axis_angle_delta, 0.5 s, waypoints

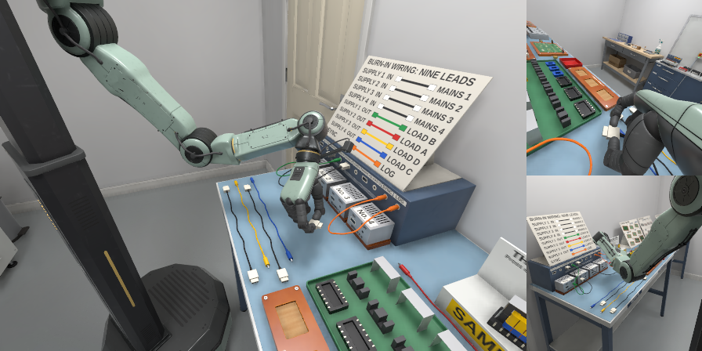R 239 -603 84, -3 -35 -94, -100 8 0, 6, tips 21 39 128, 34 74 130, 8 54 75, -14 52 67. Base. Camera -209 -826 547, 64 55 -53, 63 -77 -4

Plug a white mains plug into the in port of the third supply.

position: 5.2 2.6 2.4; rotation: 0.01 0.00 1.00 21.1; gripper: 0.0; thumb: 0.5 1.8 -0.9; index: -0.6 -1.8 -1.0; middle: 0.0 0.0 0.0; ring: 0.0 0.0 0.0
base: 0.0 0.0 0.0
